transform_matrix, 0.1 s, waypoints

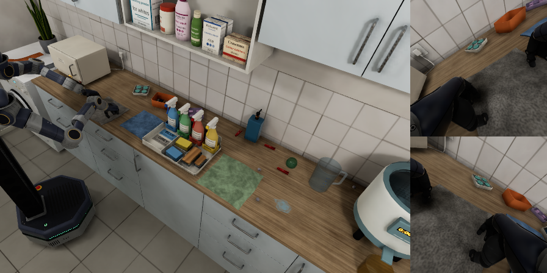R 577 1 17, -4 15 -99, 94 33 1, 23, tips 15 21 124, 15 74 126, 6 43 74, -10 41 66, -21 39 59. L 519 165 17, 7 -15 -99, -94 -34 -1, 23, tips 15 -20 124, 15 -74 126, 6 -43 74, -10 -40 66, -22 -40 59. Base. Camera 334 -1471 1197, 41 58 -70, 85 -52 7
right matrix: -0.327 0.944 -0.038 0.577 0.932 0.329 0.152 0.001 0.157 0.014 -0.988 0.017; gripper: 0.023; thumb: 0.015 0.021 0.124; index: 0.015 0.074 0.126; middle: 0.006 0.043 0.074; ring: -0.010 0.041 0.066; little: -0.021 0.039 0.059
left matrix: 0.329 -0.942 0.067 0.519 -0.931 -0.335 -0.145 0.165 0.159 -0.015 -0.987 0.017; gripper: 0.023; thumb: 0.015 -0.020 0.124; index: 0.015 -0.074 0.126; middle: 0.006 -0.043 0.074; ring: -0.010 -0.040 0.066; little: -0.022 -0.040 0.059
base: 0.000 0.000 0.000

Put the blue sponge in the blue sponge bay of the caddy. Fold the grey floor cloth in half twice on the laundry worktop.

right matrix: -0.331 0.943 -0.041 0.577 0.931 0.333 0.151 0.000 0.156 0.011 -0.988 0.015; index: 0.015 0.074 0.125; middle: 0.006 0.044 0.073; ring: -0.010 0.041 0.065
left matrix: 0.330 -0.942 0.064 0.519 -0.931 -0.336 -0.144 0.165 0.157 -0.012 -0.987 0.015; thumb: 0.015 -0.021 0.125; ring: -0.010 -0.040 0.065; little: -0.021 -0.040 0.059
